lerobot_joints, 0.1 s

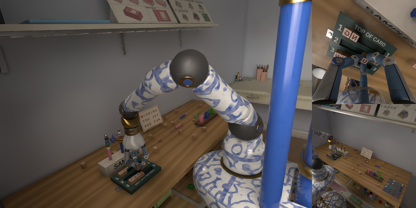R joints -79 43 -63 113 48 55 82, 421 217 55, 1 -1 -100, 0 -100 1, 14, tips 0 -13 145, 14 7 146, -15 7 146. Torso joints 476. Base. Camera -119 653 546, 64 -70 -32, -75 -65 -9
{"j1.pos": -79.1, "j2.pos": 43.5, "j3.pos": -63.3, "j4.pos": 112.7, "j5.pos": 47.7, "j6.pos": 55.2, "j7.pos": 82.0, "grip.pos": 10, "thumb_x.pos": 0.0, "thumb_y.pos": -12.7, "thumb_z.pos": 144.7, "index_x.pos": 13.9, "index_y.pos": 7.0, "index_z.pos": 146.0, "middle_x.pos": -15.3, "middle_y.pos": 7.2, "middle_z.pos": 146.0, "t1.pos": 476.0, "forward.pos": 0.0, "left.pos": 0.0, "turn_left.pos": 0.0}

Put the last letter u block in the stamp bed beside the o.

{"j1.pos": -79.2, "j2.pos": 43.8, "j3.pos": -63.4, "j4.pos": 112.5, "j5.pos": 47.4, "j6.pos": 55.4, "j7.pos": 82.4, "grip.pos": 0, "thumb_x.pos": 0.0, "thumb_y.pos": -8.5, "thumb_z.pos": 143.2, "index_x.pos": 2.2, "index_y.pos": 3.4, "index_z.pos": 140.8, "middle_x.pos": -4.3, "middle_y.pos": 4.1, "middle_z.pos": 141.0, "t1.pos": 476.0, "forward.pos": -0.1, "left.pos": 0.0, "turn_left.pos": 0.0}
